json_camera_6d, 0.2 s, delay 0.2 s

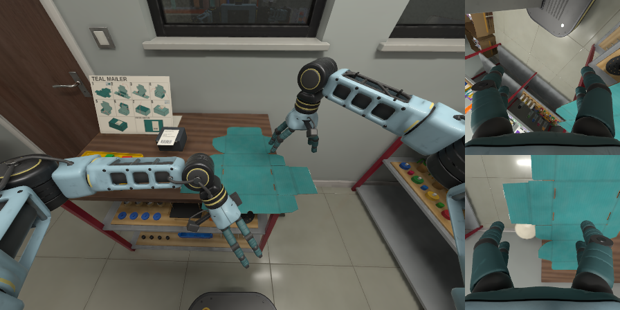R 197 -32 547, 0 70 72, -100 0 0, 112, tips 19 -66 131, 19 66 131, -19 66 131, -19 -66 131. L 21 219 442, 43 83 35, -33 -22 92, 112, tips 19 66 131, 19 -66 131, -19 -66 131, -19 66 131. Base. Head 0 46. Camera 1291, 0 -69 -72
{"right": {"position": [0.197, -0.032, 0.547], "rotation": [-0.002, 0.718, -0.696, -1.000, -0.001, 0.002], "gripper": 0.112, "thumb": [0.019, -0.066, 0.131], "index": [0.019, 0.066, 0.131], "middle": [-0.019, 0.066, 0.131], "ring": [-0.019, -0.066, 0.131]}, "left": {"position": [0.021, 0.219, 0.442], "rotation": [-0.841, 0.508, -0.186, -0.334, -0.217, 0.917], "gripper": 0.112, "thumb": [0.019, 0.066, 0.131], "index": [0.019, -0.066, 0.131], "middle": [-0.019, -0.066, 0.131], "ring": [-0.019, 0.066, 0.131]}, "base": [0.000, 0.000, 0.000], "head": [0.002, 0.801]}

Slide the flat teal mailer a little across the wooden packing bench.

{"right": {"position": [0.197, -0.032, 0.547], "rotation": [-0.002, 0.718, -0.696, -1.000, -0.002, 0.001], "gripper": 0.112, "thumb": [0.019, -0.066, 0.131], "index": [0.019, 0.066, 0.131], "middle": [-0.019, 0.066, 0.131], "ring": [-0.019, -0.066, 0.131]}, "left": {"position": [-0.047, 0.173, 0.497], "rotation": [-0.999, 0.054, 0.002, -0.040, -0.753, 0.657], "gripper": 0.112, "thumb": [0.019, 0.066, 0.131], "index": [0.019, -0.066, 0.131], "middle": [-0.019, -0.066, 0.131], "ring": [-0.019, 0.066, 0.131]}, "base": [0.000, 0.000, 0.000], "head": [0.003, 0.802]}
